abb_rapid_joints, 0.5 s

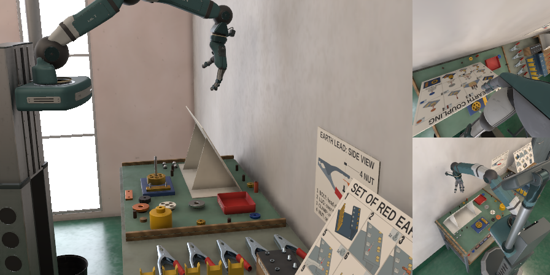R joints -20 47 63 81 72, 592 230 429, -51 43 -75, 37 -67 -64, 96, tips 15 -12 123, 21 106 124, 4 106 125. Torso joints 864. Base. Camera 670 -1696 685, -5 97 -25, 100 5 -1
MoveAbsJ [-19.7,47.3,63.3,80.8,72.1], vmax, fine, tool0;
g_MoveTo 96.0;
Set_thumb [15.0,-12.0,123.1];
Set_index [21.2,105.6,124.2];
Set_middle [4.1,106.3,125.3];
Set_torso [863.5];
Set_base [0.0,0.0,0.0];

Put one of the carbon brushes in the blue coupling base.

MoveAbsJ [-25.5,59.5,50.6,92.3,89.0], vmax, fine, tool0;
